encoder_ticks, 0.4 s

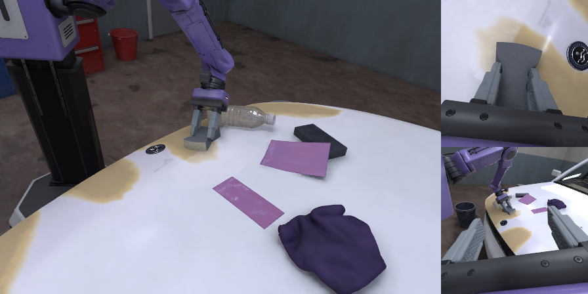R joints 141 41 32 102 62 -83 72, 451 -61 1145, -26 96 -7, 91 27 32, 94. L joints 126 33 -64 116 126 -96 30, 278 559 825, 69 -18 -70, -44 -87 -22, 40. Torso joints 693. Camera 925 529 1304, -77 10 -63, 6 99 9
3657,2511,2411,3213,2757,1106,2872,94,3476,2426,1318,3370,3483,958,2388,40,693

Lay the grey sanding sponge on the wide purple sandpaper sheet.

3657,2510,2411,3213,2758,1107,2872,94,3475,2444,1307,3353,3475,953,2392,38,693
